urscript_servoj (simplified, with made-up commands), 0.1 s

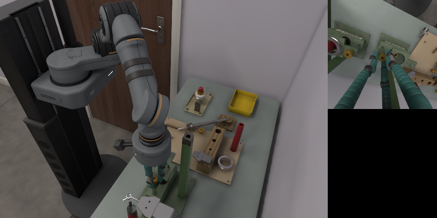R joints -40 86 48 81 -16 60 -121, 483 -217 140, 0 0 -100, -86 51 0, 23. Torso joints 799. Base. Camera 654 -574 805, -26 68 -68, 93 36 0
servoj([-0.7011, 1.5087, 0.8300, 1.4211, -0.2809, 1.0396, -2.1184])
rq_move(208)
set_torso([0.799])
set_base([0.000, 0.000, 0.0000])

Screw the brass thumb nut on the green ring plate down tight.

servoj([-0.7270, 1.5365, 0.8456, 1.3877, -0.2824, 1.0590, -1.6541])
rq_move(224)
set_torso([0.800])
